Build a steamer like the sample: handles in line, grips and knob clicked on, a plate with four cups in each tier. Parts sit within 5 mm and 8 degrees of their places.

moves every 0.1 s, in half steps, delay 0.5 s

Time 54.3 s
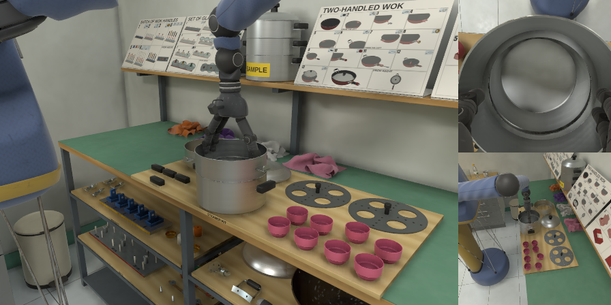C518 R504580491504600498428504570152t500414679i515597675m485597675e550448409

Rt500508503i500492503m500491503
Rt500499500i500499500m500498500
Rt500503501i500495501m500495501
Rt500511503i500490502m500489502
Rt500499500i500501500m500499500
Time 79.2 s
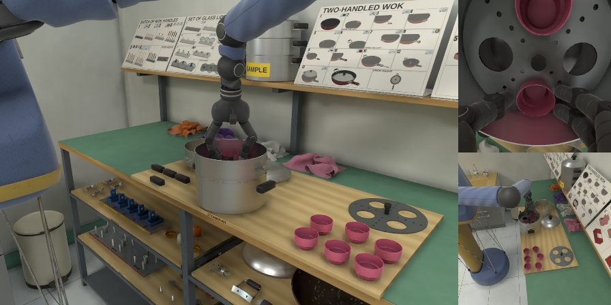C518 R503584506500598519400500499058t500458677i515539678m485540678e554460404

R505402488498500499500t500497500i500499500m500505500
R532424463492500500500m500501500
R559464435485502500500m500499500
R576492418484502500500e509492432
R577502416484500500500e508496434
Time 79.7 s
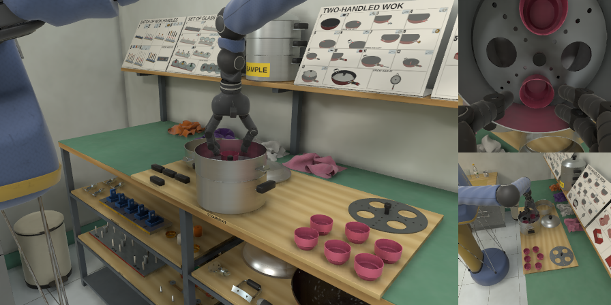C518 R503577506500598519400501499062t500458677i515544678m485543678e554458403

R577504416484500500500e506500436
R573504417483500498500e504502443
R573506417483500498500e503502448
R573510417481500499500e502500454
R572526419483500498500e496484470
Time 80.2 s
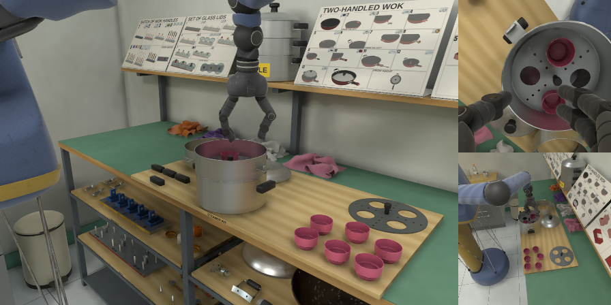C518 R517565491501599510400501499065t500455677i515543678m485544678e554448389

R567544425485500498500e497492480
R561558432485500498500e505518486
R556570438485502500500e510538491
R553576441487502499500e511540495
R549574444489500497500
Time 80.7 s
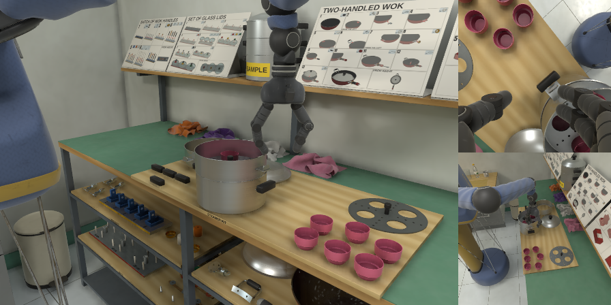C518 R538568468500600496400500499065t500455677i515543678m485543678e555448373

R537558453491500496500
R523538469495500497500
R511516485
hold
hold
